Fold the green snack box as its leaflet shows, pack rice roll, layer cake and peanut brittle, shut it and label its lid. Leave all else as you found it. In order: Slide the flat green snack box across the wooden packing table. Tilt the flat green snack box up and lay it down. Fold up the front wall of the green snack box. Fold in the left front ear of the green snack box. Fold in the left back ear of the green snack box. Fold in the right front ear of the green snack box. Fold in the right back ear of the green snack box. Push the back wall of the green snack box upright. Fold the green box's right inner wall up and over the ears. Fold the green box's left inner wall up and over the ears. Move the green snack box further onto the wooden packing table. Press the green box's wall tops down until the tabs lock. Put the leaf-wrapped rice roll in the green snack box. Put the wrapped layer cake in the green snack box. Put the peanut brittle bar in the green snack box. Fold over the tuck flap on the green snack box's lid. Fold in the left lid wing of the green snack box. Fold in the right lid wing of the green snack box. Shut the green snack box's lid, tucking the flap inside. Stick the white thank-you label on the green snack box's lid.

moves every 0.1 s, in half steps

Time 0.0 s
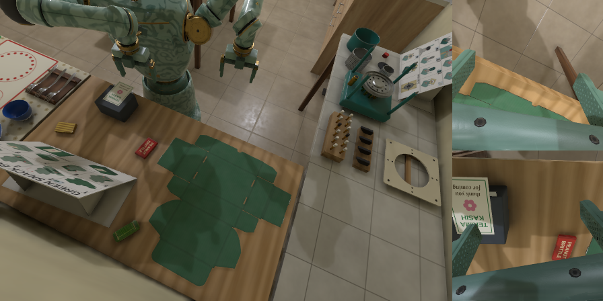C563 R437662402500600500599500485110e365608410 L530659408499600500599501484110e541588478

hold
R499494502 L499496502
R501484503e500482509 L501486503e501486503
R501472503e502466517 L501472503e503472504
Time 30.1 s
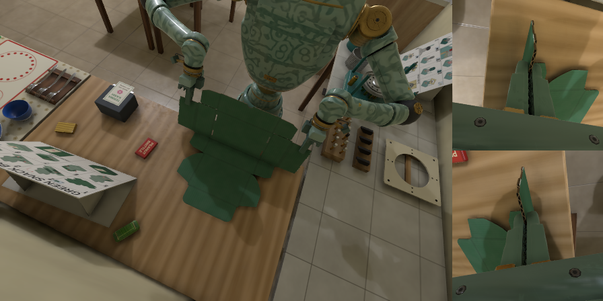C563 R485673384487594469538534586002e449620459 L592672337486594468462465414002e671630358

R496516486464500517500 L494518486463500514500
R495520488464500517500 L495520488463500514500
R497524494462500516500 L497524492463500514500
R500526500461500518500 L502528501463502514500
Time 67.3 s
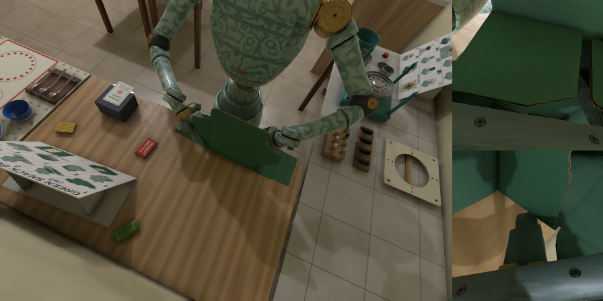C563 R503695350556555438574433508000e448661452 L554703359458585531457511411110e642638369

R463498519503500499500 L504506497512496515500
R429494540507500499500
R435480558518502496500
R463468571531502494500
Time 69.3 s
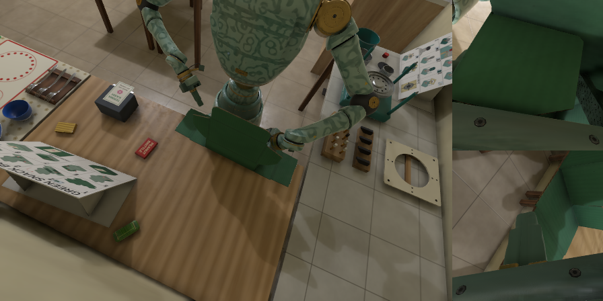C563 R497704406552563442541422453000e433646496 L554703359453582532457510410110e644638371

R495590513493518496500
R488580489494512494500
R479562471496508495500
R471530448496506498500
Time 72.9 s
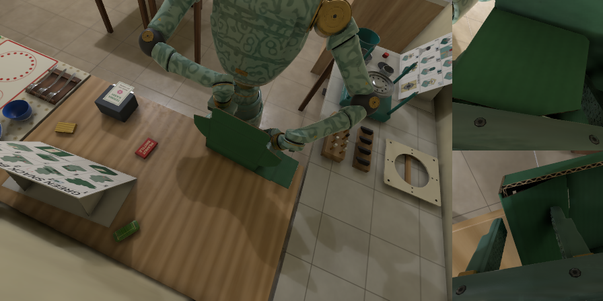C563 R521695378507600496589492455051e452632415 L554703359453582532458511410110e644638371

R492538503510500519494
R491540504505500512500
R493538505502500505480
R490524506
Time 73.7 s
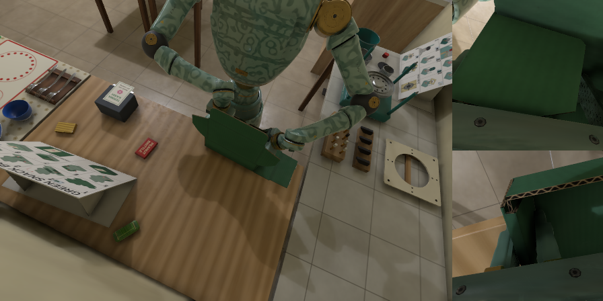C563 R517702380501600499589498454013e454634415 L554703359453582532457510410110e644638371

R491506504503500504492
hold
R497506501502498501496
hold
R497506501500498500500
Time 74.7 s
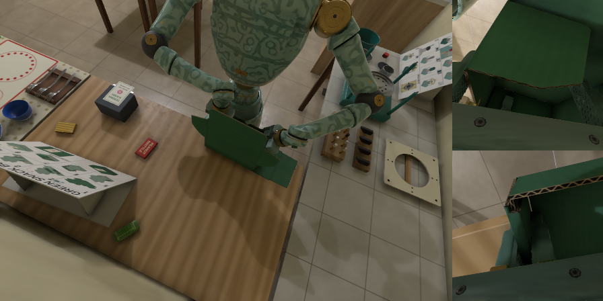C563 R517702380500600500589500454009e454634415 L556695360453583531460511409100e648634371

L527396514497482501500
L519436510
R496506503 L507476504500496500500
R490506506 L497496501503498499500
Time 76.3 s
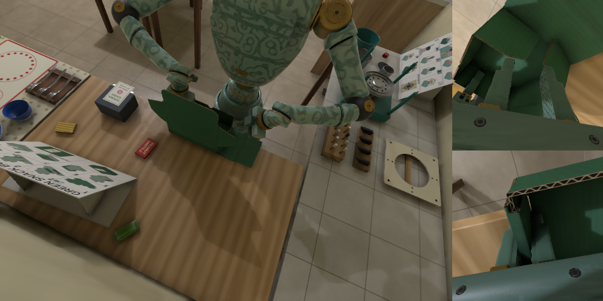C563 R475702396501600500591499459009e425627446 L533681364450584523497524403030e633636362

R468510513 L477500501503492499500
R482510509 L488500501
hold
R494510503501498503500
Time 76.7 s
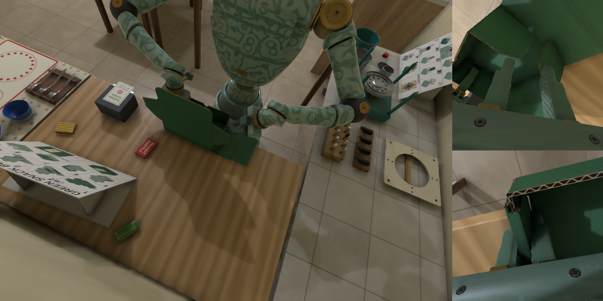C563 R471702398501600499591499459009e423626449 L530681364450584522500526403030e630636361

hold
hold
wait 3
L499500502
hold
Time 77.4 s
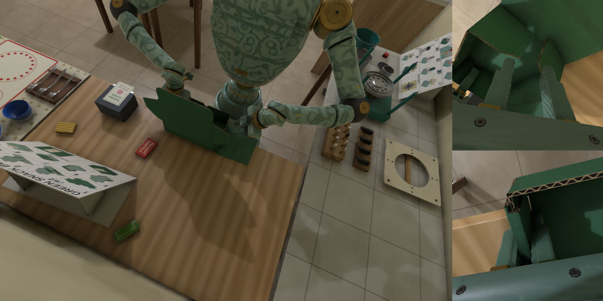C563 R471702398500600500592500460009e423626449 L530681364450584522500526403030e630636362

L497498501
hold
hold
L501538494507492499495
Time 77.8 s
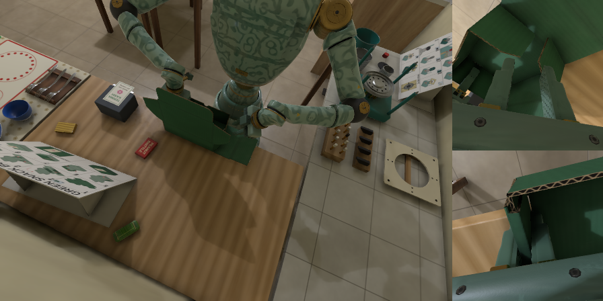C563 R471702398500600500592500460009e423626449 L529682364450584522501526403026e630636361

L501574489512484499492
L487574495513482500500
L466556505514482499500
L445532518513482498500
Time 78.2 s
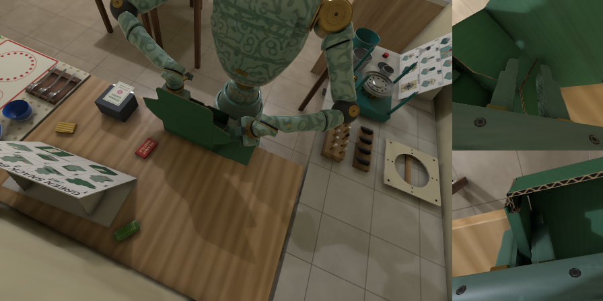C563 R471702398500600500592500460009e423626449 L525696364448581525513537408022e627643365

L441516526510482498500
L476506524512478502500
L517502518517472502495
L540502514519470503500
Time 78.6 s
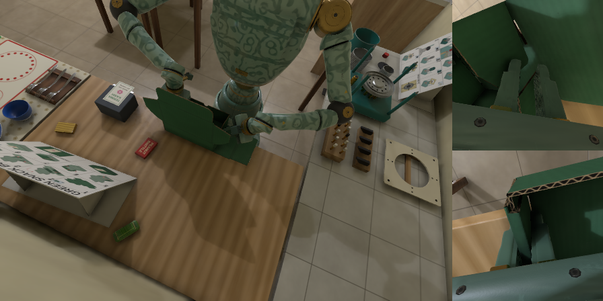C563 R471702398500600500592500460009e423626449 L522697369443578524529546416017e625647367

L543502513519468503497
L540504514519468503500
L540504514520470504500
L540504514520470504500
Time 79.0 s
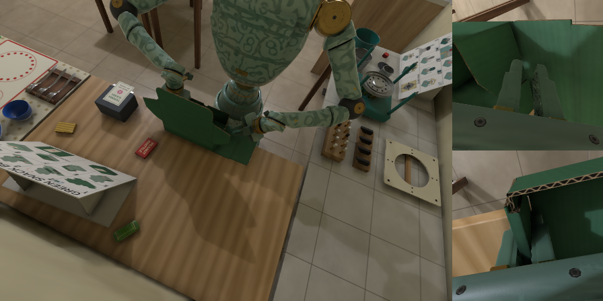C563 R471702398500600500592500460009e423626449 L531698372435573521545559433014e637646372

L540504514519470503496
L541504513518470505500
L541504513519470503500
L541504513520468504500
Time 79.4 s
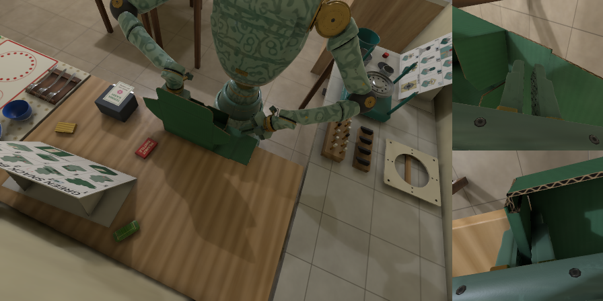C563 R471702398500600500592500460009e423626449 L540698374429569516556569454010e648644379

L540504514520468504497
L540504514519470503500
L541504513519470503495
L541504513519470503500
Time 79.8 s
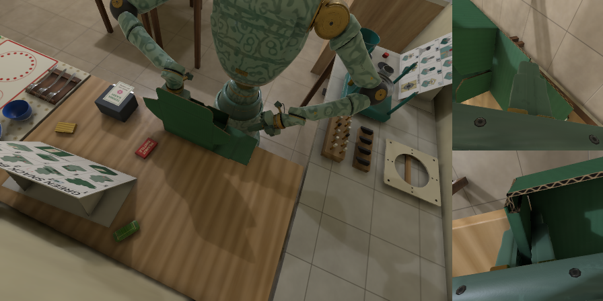C563 R471702398500600500592500460009e423626449 L550700377424565509562575479000e658639385

L539508512518470505500
L534530509515472506500
L527556505511476506500
L516578499505480507500
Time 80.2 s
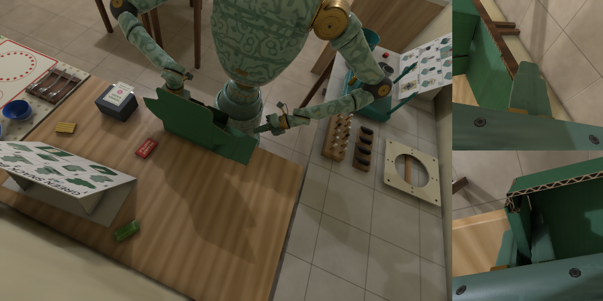C563 R471702398500600500592500460009e423626449 L556708378421561501561579500000e663637391

L505584491501486507500
L491556470499492506500e467512460
L481520447498496504500
L483486446499500502500
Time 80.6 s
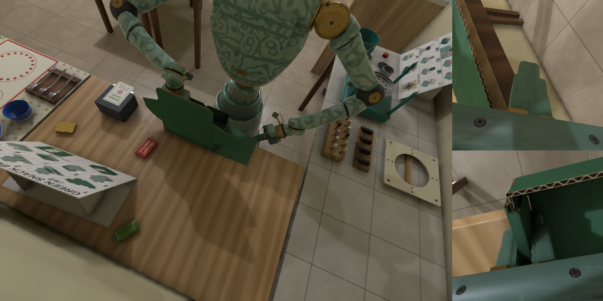C563 R471702398500600500592500460009e423626449 L553717371418558496558582503000e656641385

L491450470501508503500
L497426489500514500500
L495418497500520500500
L489420499500526500500
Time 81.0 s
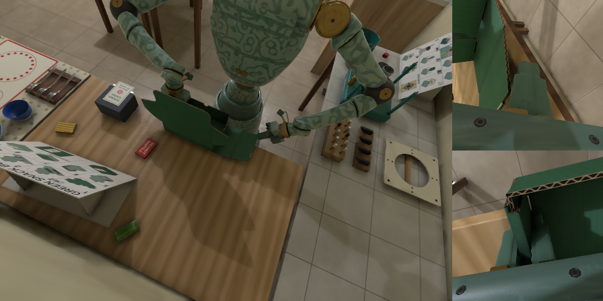C563 R471702398500600500591500459009e423626449 L553702368418557506557582496000e659634382

L480422503502532501500
L466426509502536501500
L453432516502536501500
L441438521500532500500
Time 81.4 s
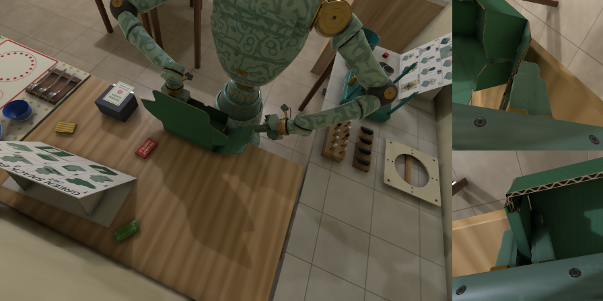C563 R471702398500600500591500459009e423626449 L546688371422557526554582482000e656630377

L430450526499526497500
L423468530499516493500
L422490529497506489500
L434502522495502488500
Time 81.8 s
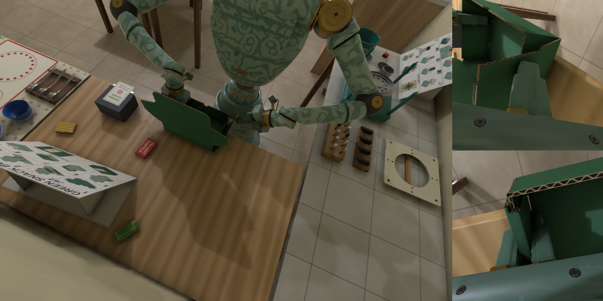C563 R471702398500600500591500459009e423626449 L531682377429562532557578474000e644634368

R496510503500500500500 L465502511
hold
hold
L497500501
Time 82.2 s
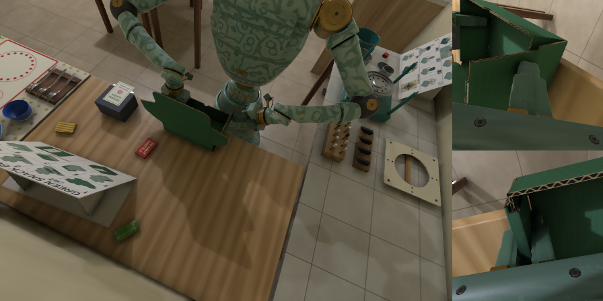C563 R471702398500600500591500459009e423626449 L529682378430564531558577474000e640636366

L490502502499500497500
L477508506497500494500
L468512510495502488526
L467514512493502483500
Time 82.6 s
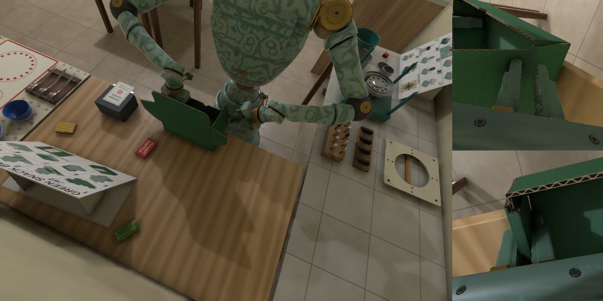C563 R471702398501600499591499459009e423626449 L524684379434569530563572471025e635637364

L469512511492500477536
L477512510488500471500
L482512509487500468506
L487514507486500467500
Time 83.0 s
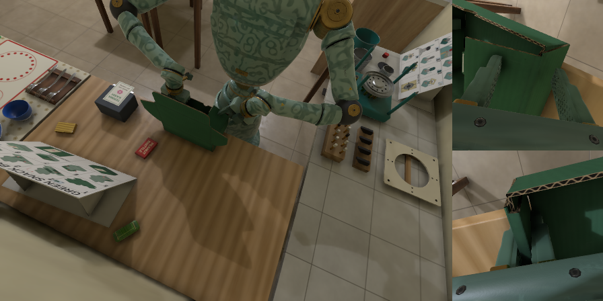C563 R471702398500600500591500459009e423626449 L520687381450583523576555466057e622636359

L491516504485500465500
L495516502485500465500
L497516501486502466500
L500516500486502466500
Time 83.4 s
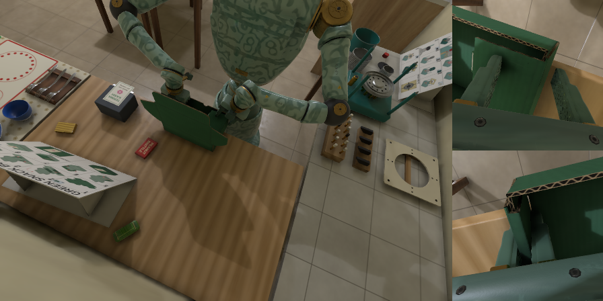C563 R471702398500600500591500459009e423626449 L519690381472595513586531460057e608633354

L500518500486500466497
L502522501486500466500
L505530498486500467496
L506536497489500474500
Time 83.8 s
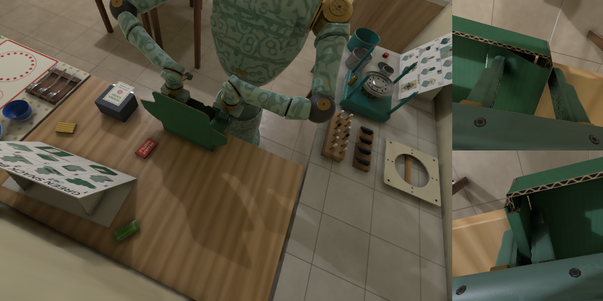C563 R471702398500600500591500459009e423626449 L520695381494600502591507459050e593629353

L508540497493500483494
L508542497
L509534496500500496480
L514516494499500497500
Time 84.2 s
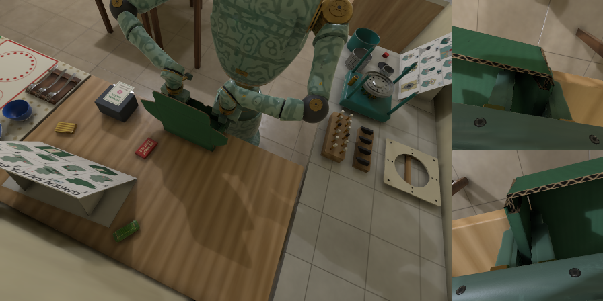C563 R471702398500600500591500459009e423626449 L521702380500600500591501459025e589631355

L515502492498500499490
L515498492500500500488
L512498495500500500492
L509498496499500497492
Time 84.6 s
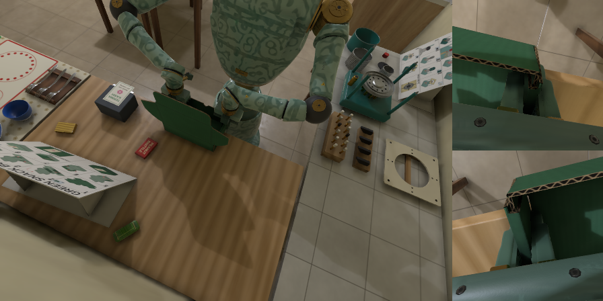C563 R471702398500600500591500460009e423626449 L523702380499600500591501458009e591631354

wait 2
L505498496500500500497
L505498496500500500497
L505498496500498500497
L506498497500498500497
L506498497500500500497
L505500496500500500497
hold
L505498496500498500497
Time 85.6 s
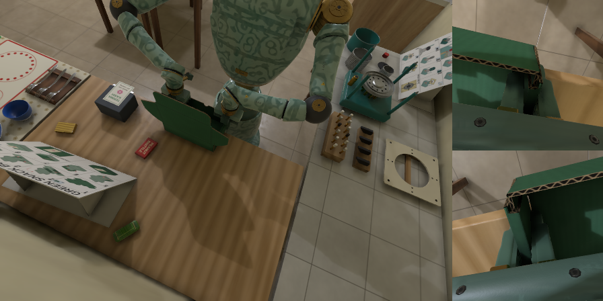C563 R471702398500600500591500459009e423626449 L523702380499600500591501458009e591631354

L506498497500498500497
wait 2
R496494500 L501486494
R494478494 L497472492
R493464492501502503500 L494462490
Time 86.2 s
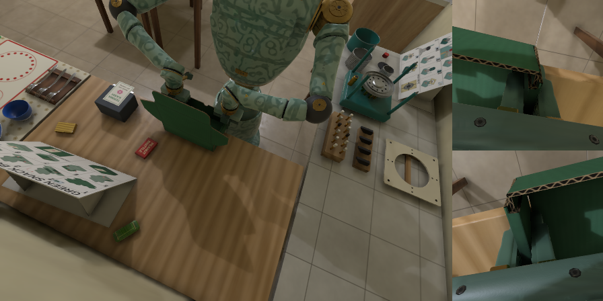C563 R471700397501600500591499459009e423625449 L523699379500600500591500458009e591629354

R497464494 L493464492500498500497
R498476495500502500500 L494476494
hold
hold
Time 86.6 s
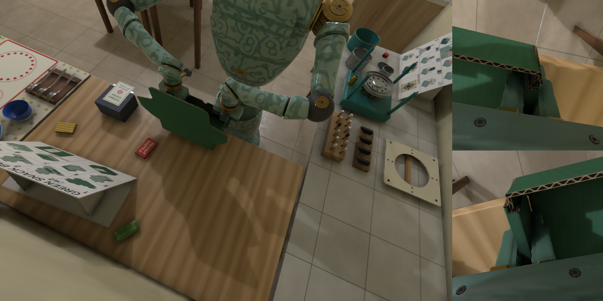C563 R470695396500600500591500459009e422623448 L522695378500600500591500458009e590626353

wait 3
R503498499 L499498502
R503496499e497506496 L499496502e501500494
Re493512496 Le499506488
Re491516495 Le497510485
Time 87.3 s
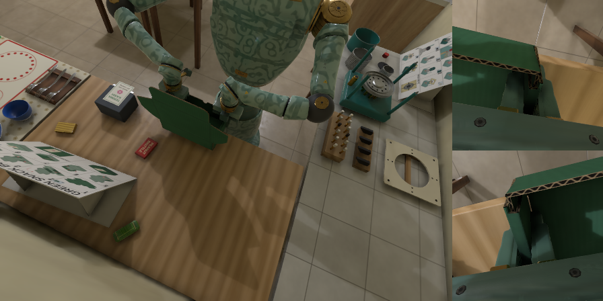C563 R470695396500600500591500459009e422624448 L522695378500600500591500458009e590627351

Re490516493 L497498501e497510485
R504500502e492514494 L497498501501500503500e499510486
Re494510494 L497498501e498508490
hold
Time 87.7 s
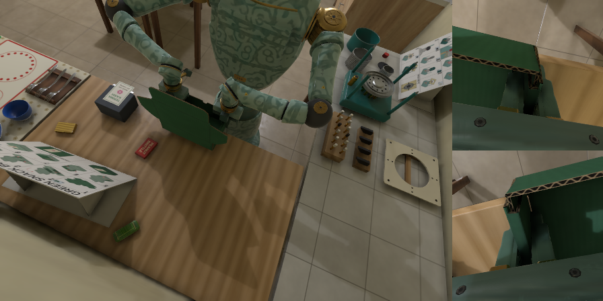C563 R470696396500600500591500458009e420627447 L522695377500600500591500458009e589629349

hold
hold
hold
hold
B501500501
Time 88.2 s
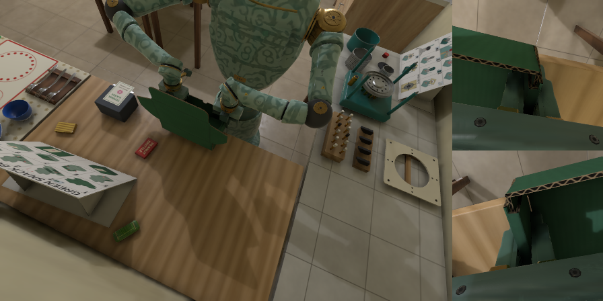C563 R470695396500600500591500458009e420627447 L522695377500600500591500458009e589629348

B503499505
B507499511
B510498518
B514498523
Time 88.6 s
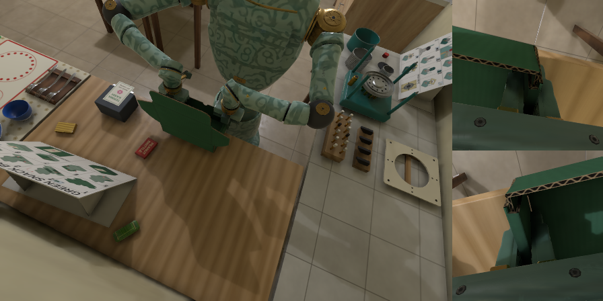C563 R471695391500600500592500461009e419627440 L524695374500600500592500461009e591629347

L499498502 B517498528
B520497533
B522497537
B524497539
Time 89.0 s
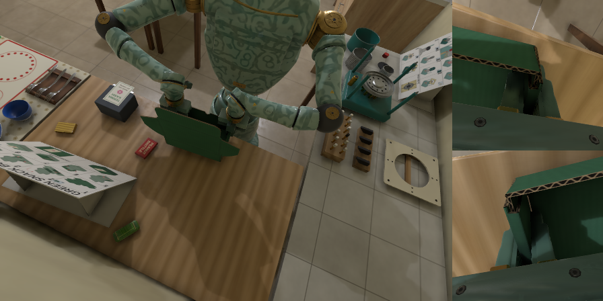C563 R474695376500600500596500470009e418627420 L528695365500600500595500470009e598629344

B525496541
B525496543
B525497542
B525497541
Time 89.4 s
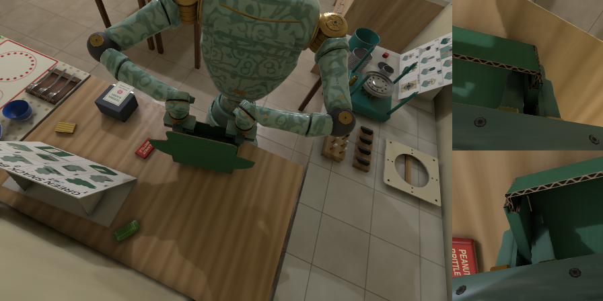C563 R480695358500600500598500483009e419627394 L536695353500600500598500482009e608629341

B523497539
B521497536
B519497531
B516497526
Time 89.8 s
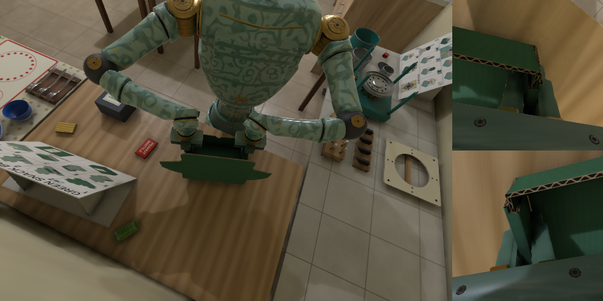C563 R487695342500600500600500493009e423627372 L543695343500600500600500492009e616629340

B513498521
B509499515
B505499509
hold
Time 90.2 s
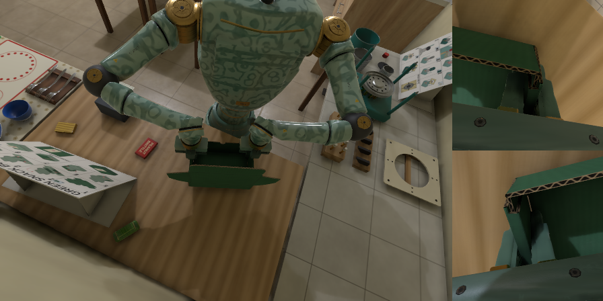C563 R491695335500600500600500498009e425627362 L547695339500600500600500497009e620629339

hold
hold
hold
R519500469500500500504 L518502471500498500504
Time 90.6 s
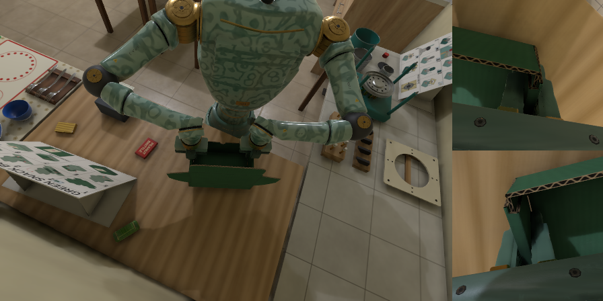C563 R491695336500600500600500498009e425627362 L547695339500600500600500497009e620629339

R534502439500498500500 L535502442
R545504424 L545504427
R545504424497500501506 L545504427498496499506
R542502425497498501500 L544502430498494499500
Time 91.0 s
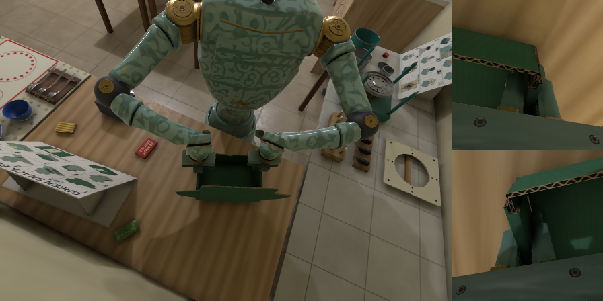C563 R499696321500600501600500499009e436628353 L555696325500600501600500498009e626629341

R541502427 L543502432
R539506430 L541506436
R533512438 L535512442497496501500
R519526460497500501500 L521526464
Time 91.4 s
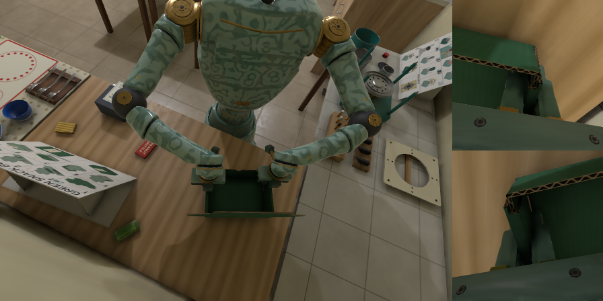C563 R508698306500600501600500501009e449630346 L563698311500600501600500499009e628629342

R505536482500500500500 L508534484500496500500
R496528498513500500500 L500524500516498499500
R496514507529500502500 L499510506530498500500
R497512510540502501500 L499506511540498501500
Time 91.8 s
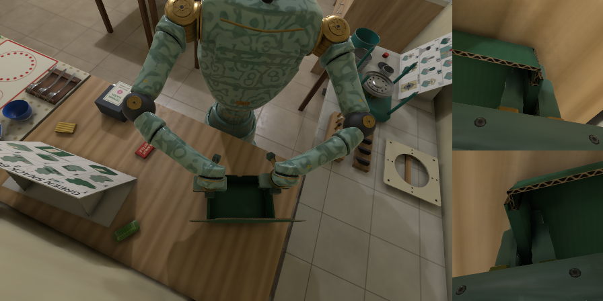C563 R509702305500599510600500501010e454632344 L564702310500599510600500500009e625632342

R498514508540502501500 L499506511542498502500
R497514510540502501500 L498508512542498502500
R497514510540502501500 L498508512539498503500
R496516507530502500500 L498512508529498502500
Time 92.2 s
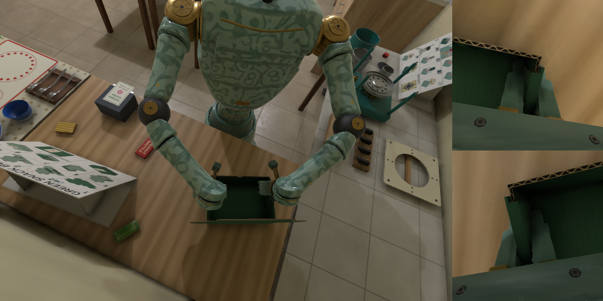C563 R509703307499593538600500502010e466633341 L564702312500593538600500500009e615633339

R497520505518504500500 L499516506517500502500
R498524504512504502500 L499522506512500502500
R498528504513504500500 L501526507513500500500
hold
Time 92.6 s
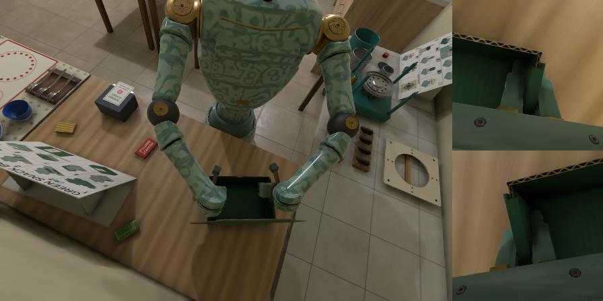C563 R509703307499590543600500502010e471634341 L564702312500591542600500500009e611633339

L499526506
hold
hold
hold
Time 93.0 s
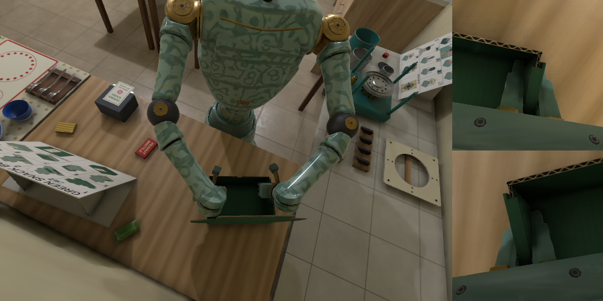C563 R509704307499591542600500502010e471634341 L564702312500591543600500500009e611633339

hold
hold
hold
hold
R497524505513504500517 L501524507512500499517
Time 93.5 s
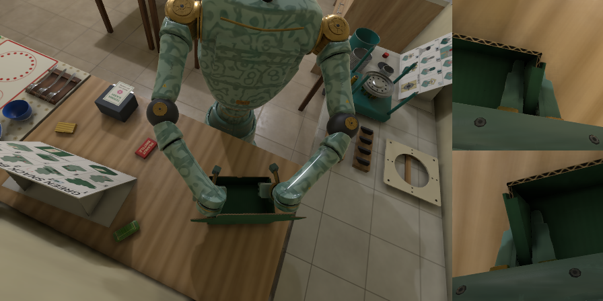C563 R509704307499591542600500502010e470634341 L564702312500591542600500500009e611634339

hold
hold
L501522507513500500500
R494522506517502502512 L502520510513500500512
